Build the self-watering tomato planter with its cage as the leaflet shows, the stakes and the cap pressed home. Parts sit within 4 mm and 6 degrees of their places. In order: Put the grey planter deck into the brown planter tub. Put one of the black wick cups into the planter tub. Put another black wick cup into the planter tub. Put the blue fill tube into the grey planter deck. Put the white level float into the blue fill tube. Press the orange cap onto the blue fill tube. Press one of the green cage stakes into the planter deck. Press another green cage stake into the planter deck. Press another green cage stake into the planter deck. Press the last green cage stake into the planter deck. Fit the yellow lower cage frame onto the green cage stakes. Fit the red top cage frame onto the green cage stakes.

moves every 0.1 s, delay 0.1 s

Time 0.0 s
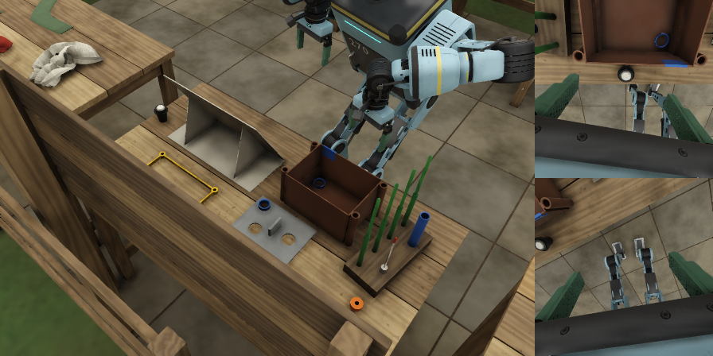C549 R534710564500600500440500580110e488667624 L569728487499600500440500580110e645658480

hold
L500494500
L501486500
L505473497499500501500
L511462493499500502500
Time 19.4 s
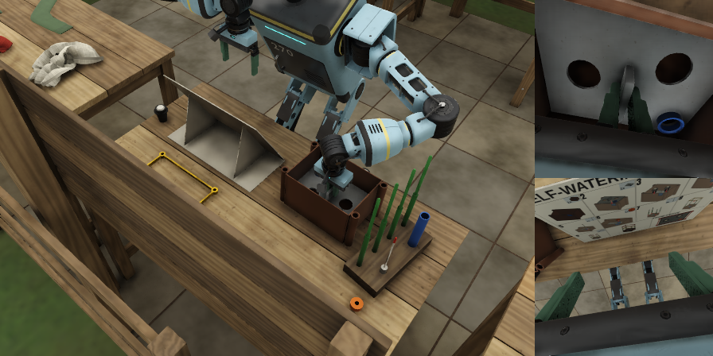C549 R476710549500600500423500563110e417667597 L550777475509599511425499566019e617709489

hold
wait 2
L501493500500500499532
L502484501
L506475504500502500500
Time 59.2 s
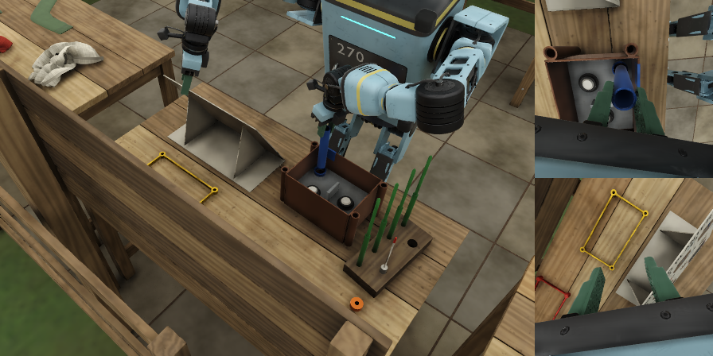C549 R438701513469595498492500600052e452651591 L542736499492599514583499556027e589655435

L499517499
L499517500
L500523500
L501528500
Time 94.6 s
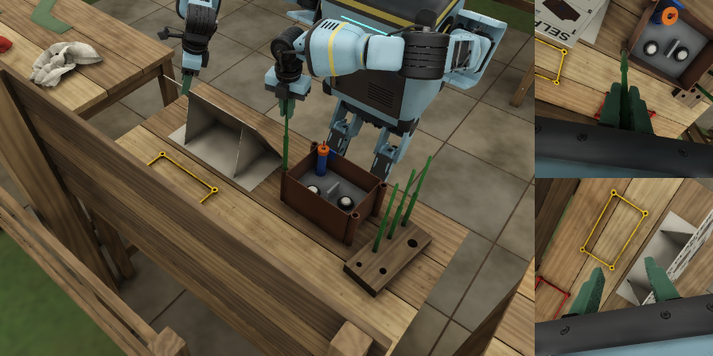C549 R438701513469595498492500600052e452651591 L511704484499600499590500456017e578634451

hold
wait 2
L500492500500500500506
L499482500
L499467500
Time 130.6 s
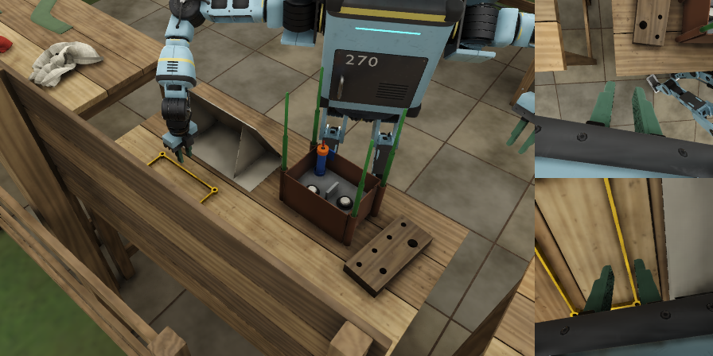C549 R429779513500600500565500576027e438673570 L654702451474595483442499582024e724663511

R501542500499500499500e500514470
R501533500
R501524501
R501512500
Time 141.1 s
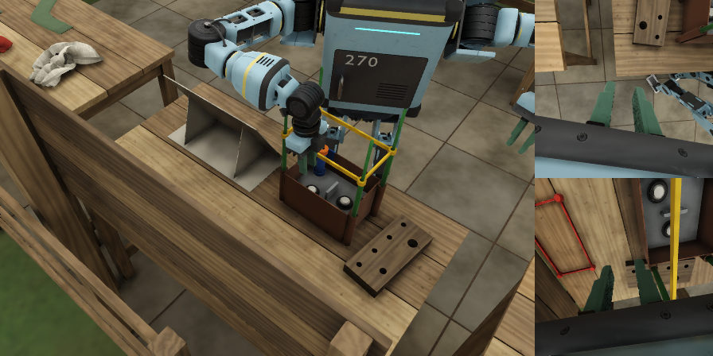C549 R522721449510599492566499575028e459660502 L654702451474595483442499582024e724663511

R469529464498500498500e502514498
R469531465498499499500
R472534467498499499500
R474541471
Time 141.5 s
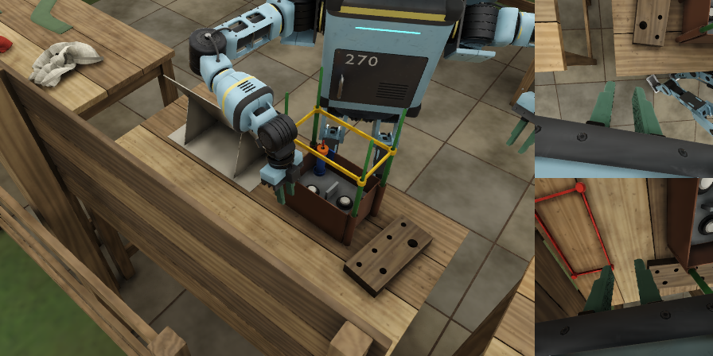C549 R508733433513599490565499576028e460667501 L654702451474595483443499582024e724662511

R479545475498500499500
R484549480
R490552486499499499500
R495550492
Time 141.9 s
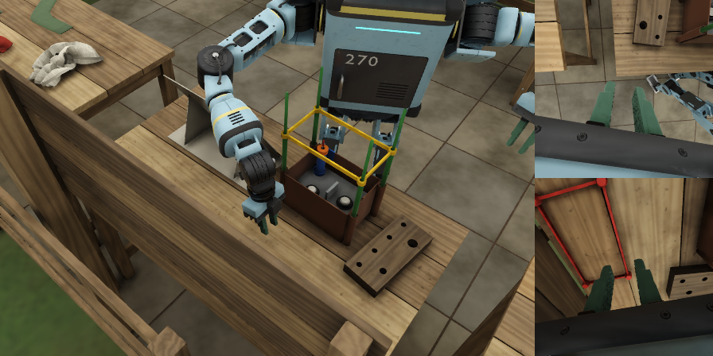C549 R498752422514598489565499576028e465678497 L654702451474595483443499582024e724662511

R499540496499500500500
R501526499
R502513500
hold
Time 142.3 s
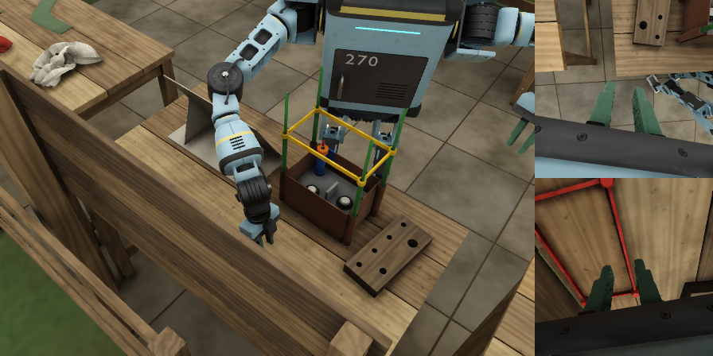C549 R496769420515598488564500576028e470687495 L654702451474595483442499582024e724662511

R500500500
hold
R500501500
R501507499
R502516498
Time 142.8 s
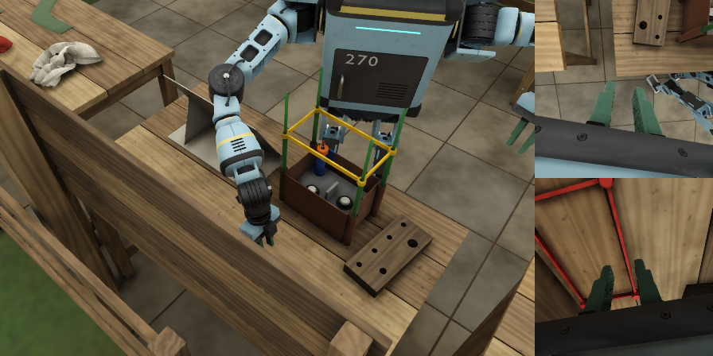C549 R496771420514598488565500576028e470688495 L654702451474595483442499582024e724662511

R503528498
R503537497500501500500
R502540498
R502539498
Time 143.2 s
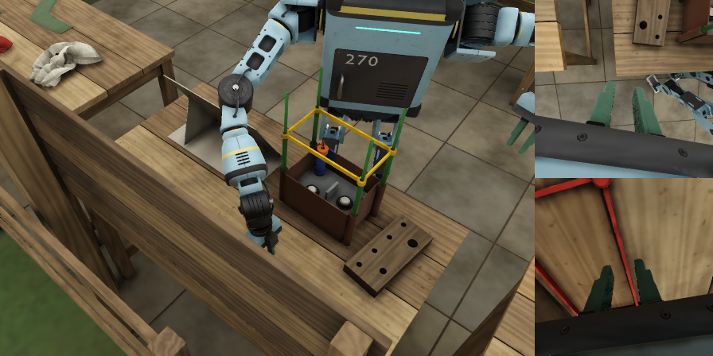C549 R497784418514598488565500576028e476695493 L654702451474595483442499582024e724662511

R501531500500500501500
R501521500
R500509499
R500504500
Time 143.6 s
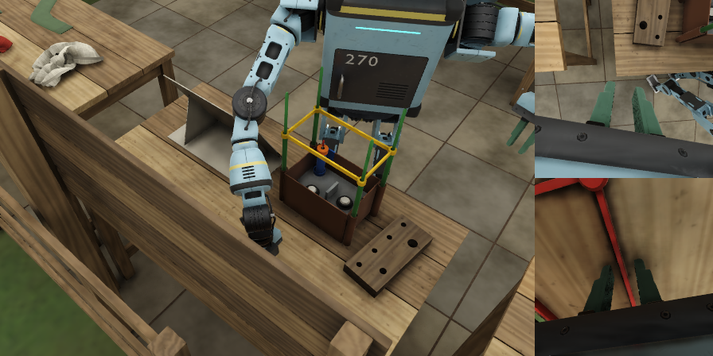C549 R497795418514598488565500576028e485703491 L654702451474595483443499582024e724662511

hold
hold
R500500500500500500472
hold
hold
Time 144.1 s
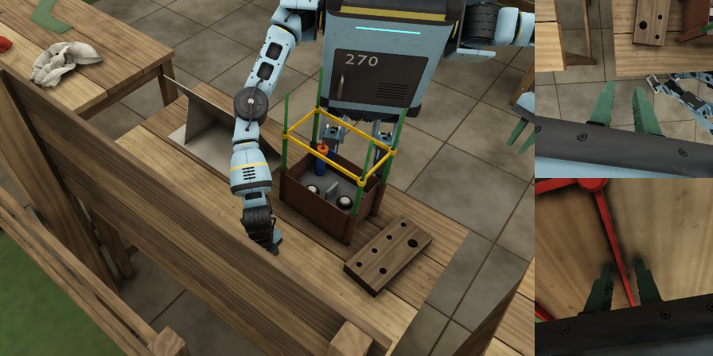C549 R497796418514598488565500576027e486704491 L654702451474595483443499582024e724662511

hold
hold
hold
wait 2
R500491500
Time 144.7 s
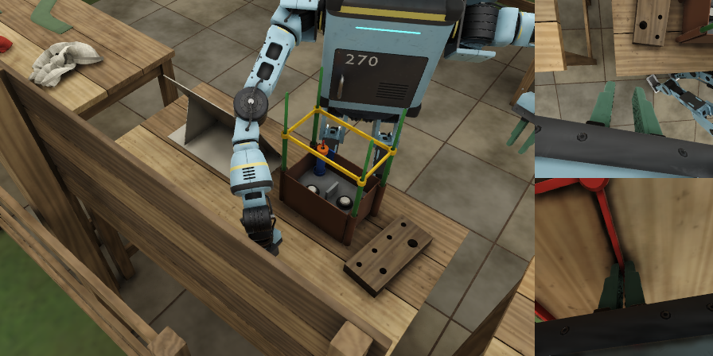C549 R497796418514598488565500576005e486704491 L654702451474595483442499582024e724662511

R500479500
R499464499e475474501
R499454500
R500447500
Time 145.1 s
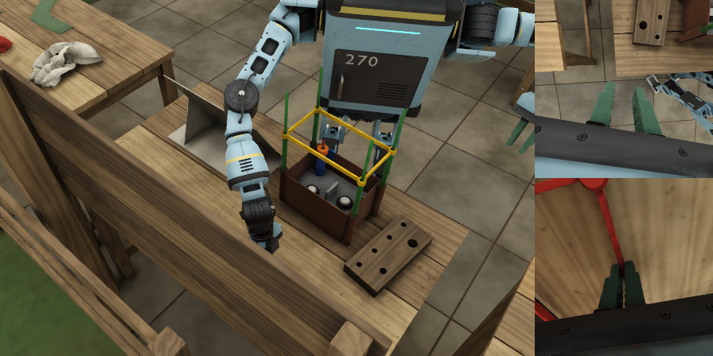C549 R497787418513598488565500576005e480698492 L654702451474595483443499582024e724662511

R500444500
R500443499
R500444499
R500443499
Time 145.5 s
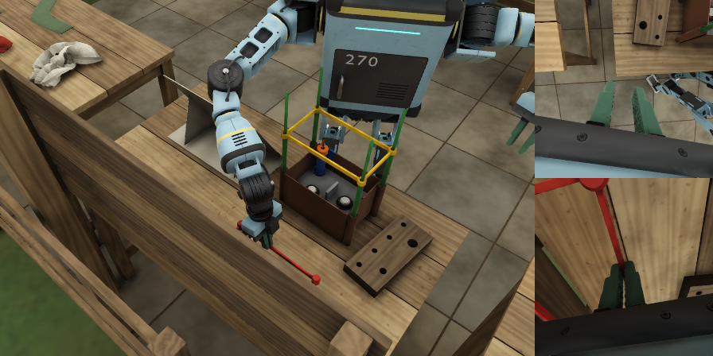C549 R497761418514598488565500576005e470684494 L654702451474595483443499582024e724662511

R500445500
R500444500
R500443500e495471503
R500444499e498471502
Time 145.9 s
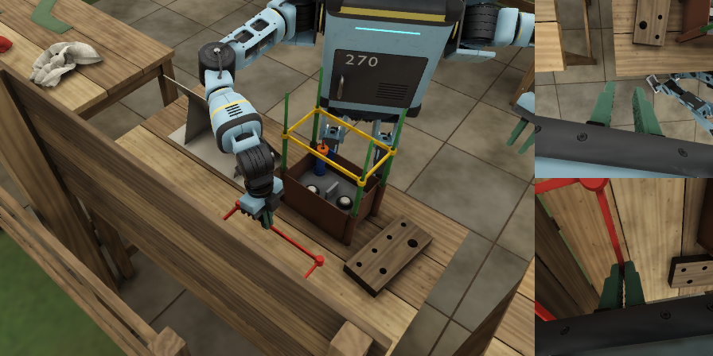C549 R497736418514598488565500576005e465672496 L654702451474595483443499582024e724662511

R500444499e499473502
R500445500e501475501
R500444499
R500443499
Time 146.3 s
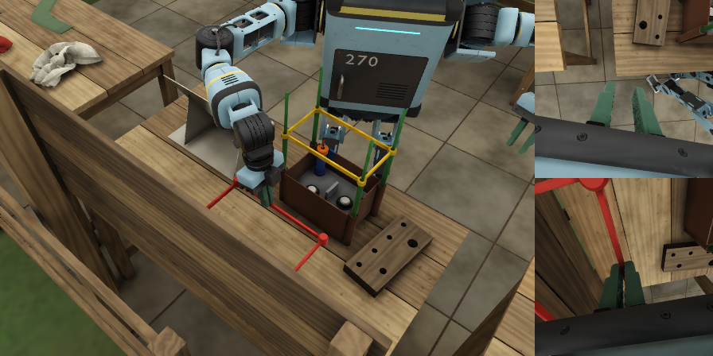C549 R497712418514598488565500576005e465661497 L654702451474595483443499582024e724662511

R501445500
R501444501500498500500
R503446502500495500500
R506452504500490500500
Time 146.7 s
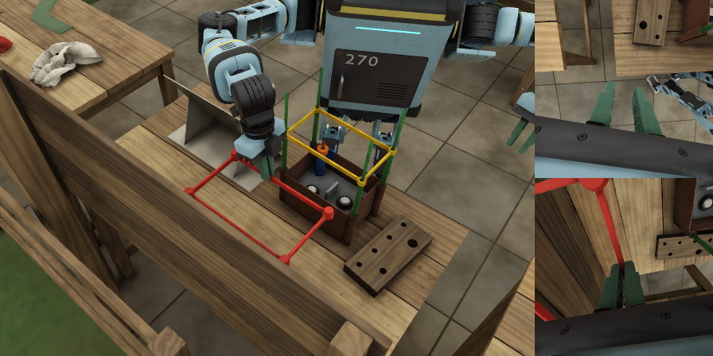C549 R497691418514598489564500577005e467650496 L654702451474595483443499582024e724662511

R509463507500485500500
R510479508500482500500
R510491508500481500500
R510499508500481500500
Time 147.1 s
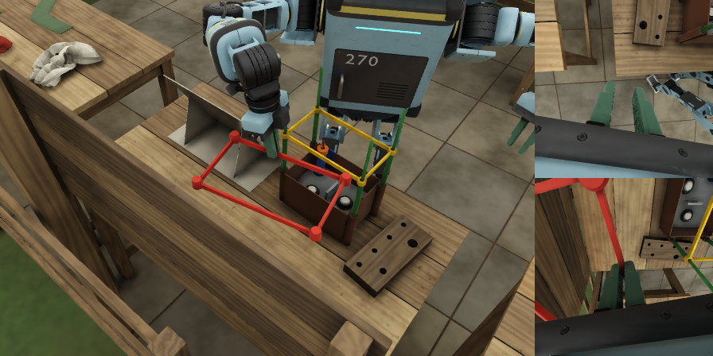C549 R501675422516598492544500590005e471644495 L654702451474595483443499582024e724662511

R510501509500481500500
R510501509500481500500
R510501509500481500500
R510501509500481500500e500499500
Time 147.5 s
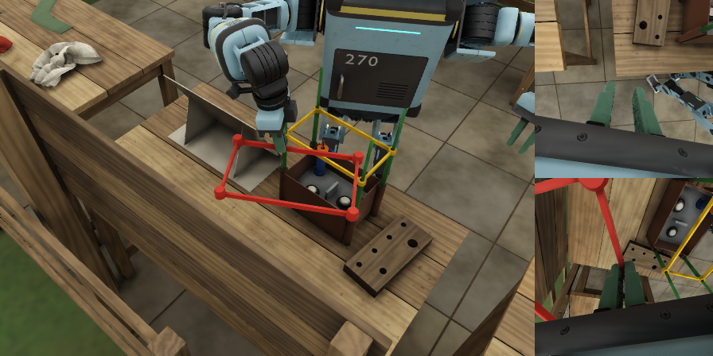C549 R505675425517598496520500598005e471644495 L654702451474595483443499582024e724662511

R510501508500481499500e501498500
R509501508500482499500
R510500509500481500500
R510502509500481500500
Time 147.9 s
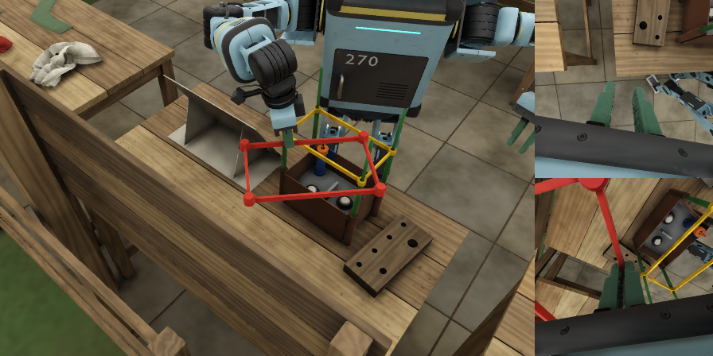C549 R510675429518598502488500599005e471644495 L654702451474595483442499582024e724662511

R510501509500481500500
R509501508500481500500
R509501509500481500500
R509500509500482500500
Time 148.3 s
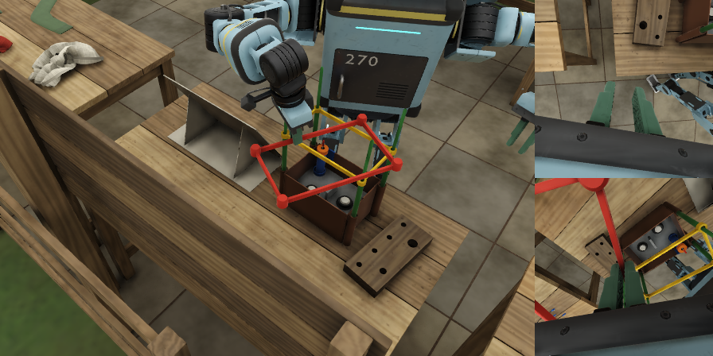C549 R514676433516598507459500591005e472645494 L654702451474595483443499582024e724662511

R509500509500481500500e503495499
R509501508500481500500e503491501
R510501508500481499500e503494500
R510501509500482499500
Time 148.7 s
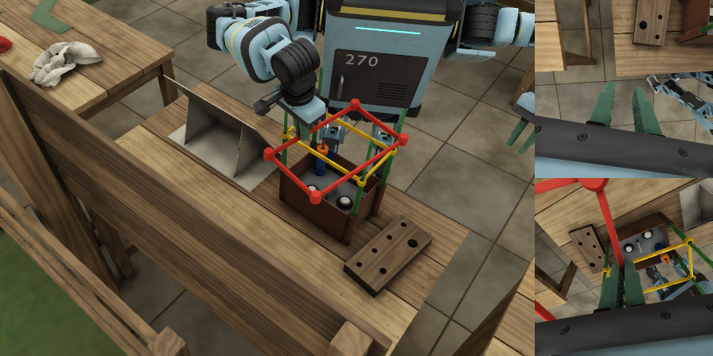C549 R517676436514598511438500578005e473643494 L654702451474595483443499582024e724662511

R509500509500482500500e503496499
R508500508500481500500e504492500
R509500508500481500500e505493499
R509500508500481500500e504496499
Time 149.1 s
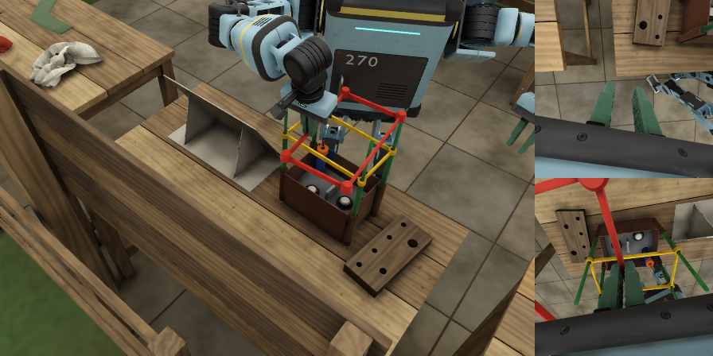C549 R522677440510598515416500555005e475641493 L654702451474595483442499582024e724663511

R509502508500481500500e505492500
R509502508500481500500e505492500
R509499508500481499500
R509501508501481499500e504498498
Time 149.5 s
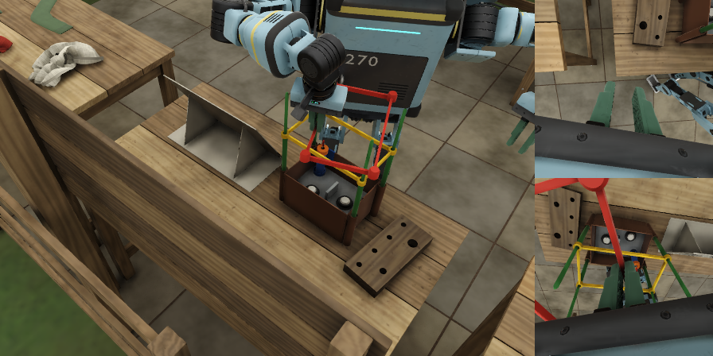C549 R526677444505599517404500528005e477638493 L654702451474595483443499582024e724662511

R509501508500481500500e505492500
R509501508500481500500e505491501
R509500509500481500500
R509501508500482500500
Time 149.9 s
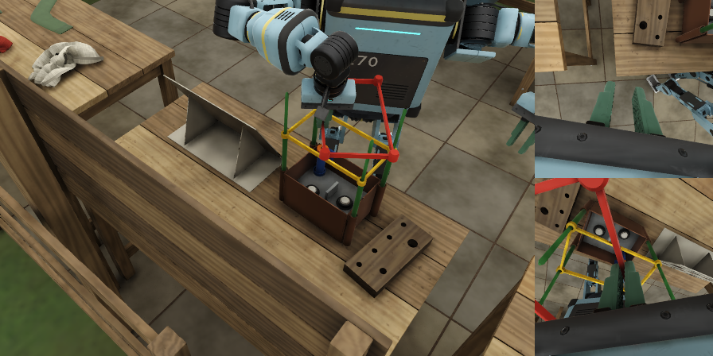C549 R530677447500598518400500500005e479636493 L654702451474595483442499582024e724663511

R508501508500482500500
R509501508501481500500
R509501508501481500500
R509501507500481500500
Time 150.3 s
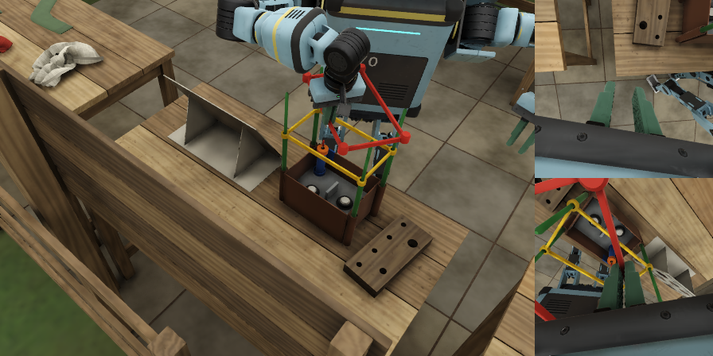C549 R533678451495598517403500475005e480636492 L654702451474595483443499582024e724662511

R509500507500481499500
R509500508501481499500
R508501507500482500500e505498498
R506501504500489500500
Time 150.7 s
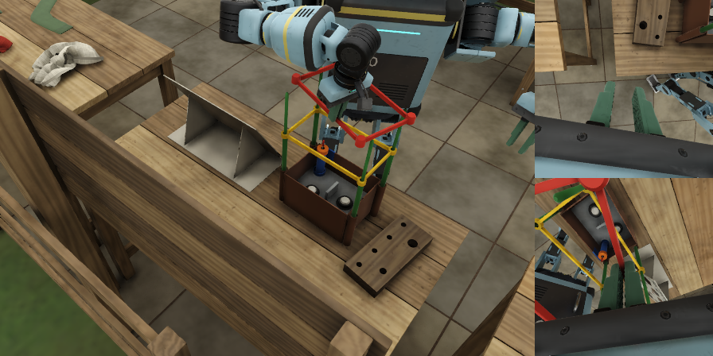C549 R537678454491598515414500448005e482637491 L654702451474595483443499582024e724662511

hold
hold
R499500500
hold
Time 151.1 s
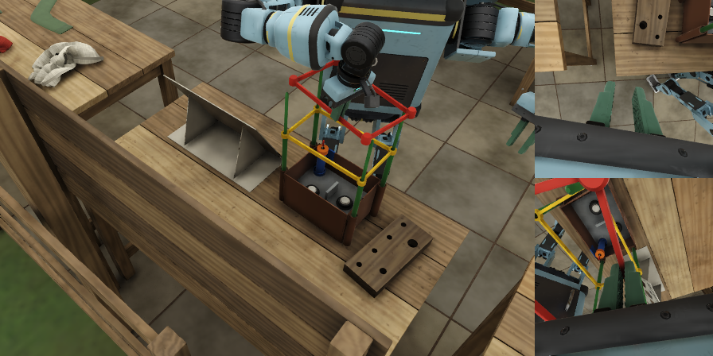C549 R538678455490598514420500440005e483636490 L654702451474595483443499582024e724662511

hold
R504500503500492500500
R507501506500486500500
R507501506500487500500
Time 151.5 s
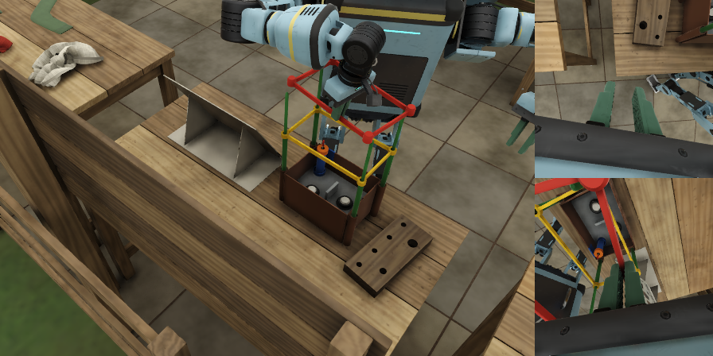C549 R539679456488598513425500434005e483637490 L654702451474595483443499582024e724662511

R505500504500491500500
R502500501501495500500
R500500500
hold
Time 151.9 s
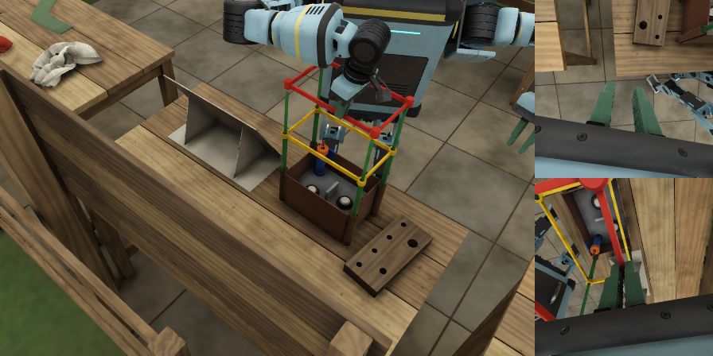C549 R541679457487598512433500426005e484637490 L654702451474595483443499582024e724662511

hold
R500506502499500499500
R499513504
R499516503
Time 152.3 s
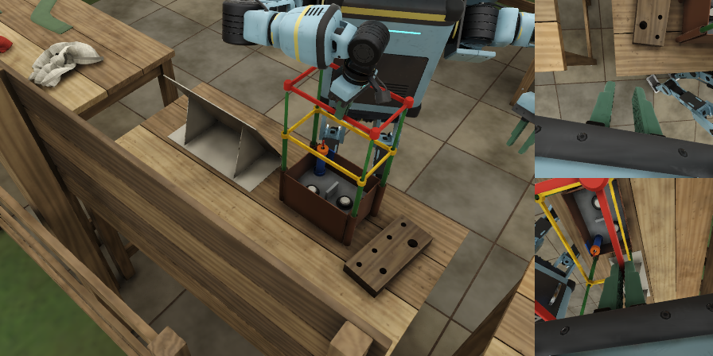C549 R541680457487599512433500426005e483638490 L654702451474595483443499582024e724662511

R499515501
R500513500e497504500
R500510500e499502500
R501505500
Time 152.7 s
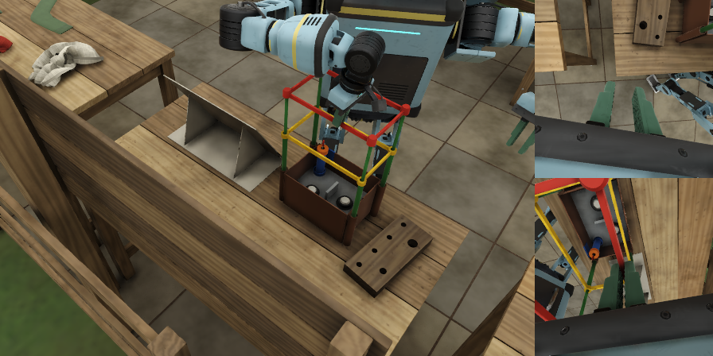C549 R540687458488599511433500426005e482641489 L654702451474595483442499582024e724662511

hold
hold
hold
R500501500500500500515
hold
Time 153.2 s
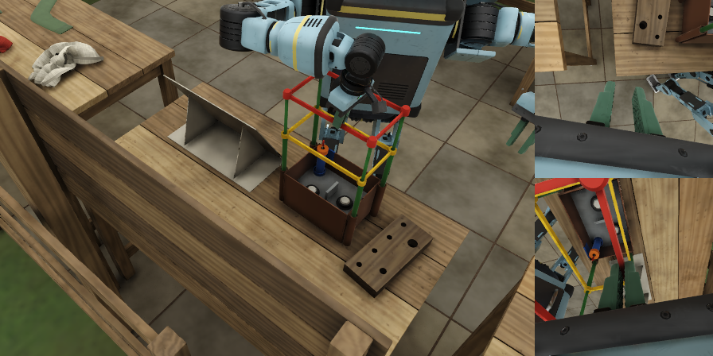C549 R541687458488599512433500426005e482641489 L654702451474595483443499582024e724662511

hold
hold
hold
hold
R499493500500500500540 L500500500500500500540
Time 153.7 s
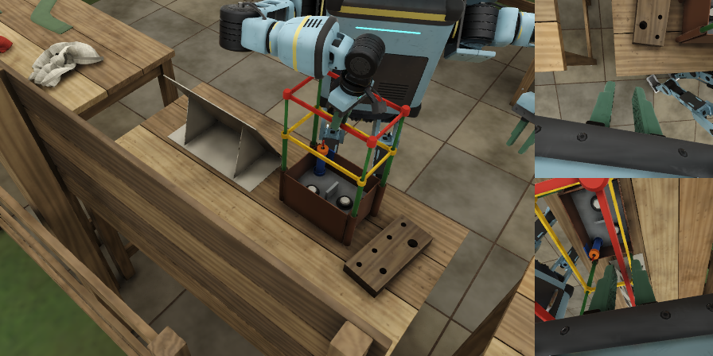C549 R541688458488599512433500426020e482641489 L654702451474595483443499582024e724662511

R497485501500500500540 L500500500500500500540
R490476506499500500540 L500500500500500500540
R481472512500500500536 L500500500500500500533
R473469517
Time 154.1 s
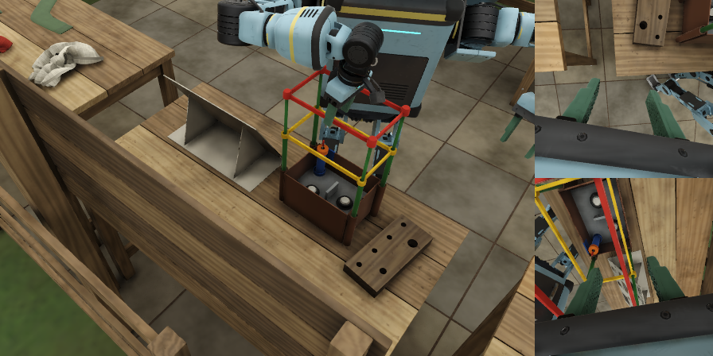C549 R538680460488599511433500426065e481639491 L654702451474595483443499582068e724662511

R469468519e477487523
R468467520e476487526
R468468520e478490525
R470469519e481488526
